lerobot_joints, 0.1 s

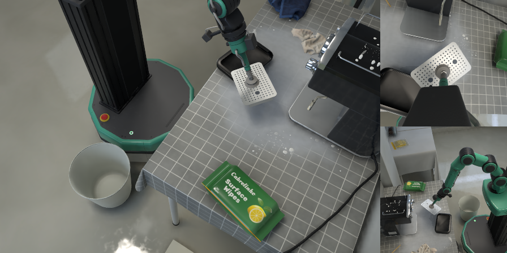R joints 8 37 16 109 0 -13 -20, 564 -71 832, 51 -7 -85, 16 -97 18, 0. Torso joints 717. Camera 707 -681 1623, -25 42 -87, 85 52 0
{"j1.pos": 8.1, "j2.pos": 36.7, "j3.pos": 15.9, "j4.pos": 109.3, "j5.pos": -0.4, "j6.pos": -13.0, "j7.pos": -19.6, "grip.pos": 0, "t1.pos": 717.0}

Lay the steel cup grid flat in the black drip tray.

{"j1.pos": 6.9, "j2.pos": 34.5, "j3.pos": 19.2, "j4.pos": 114.2, "j5.pos": -1.0, "j6.pos": -23.7, "j7.pos": -9.5, "grip.pos": 0, "t1.pos": 717.0}
